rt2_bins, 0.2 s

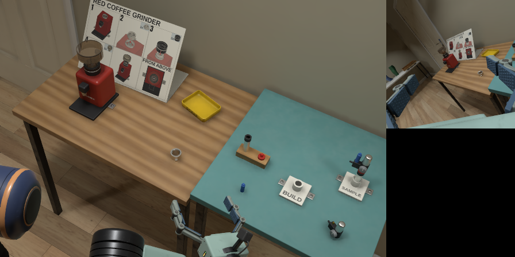R 345 -91 1127, 66 75 -7, 70 -65 -29, 138. Base. Camera -263 -361 2177, 58 29 -76, 49 -87 4

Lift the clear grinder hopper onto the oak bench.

0 128 128 143 128 128 128 0 128 128 128
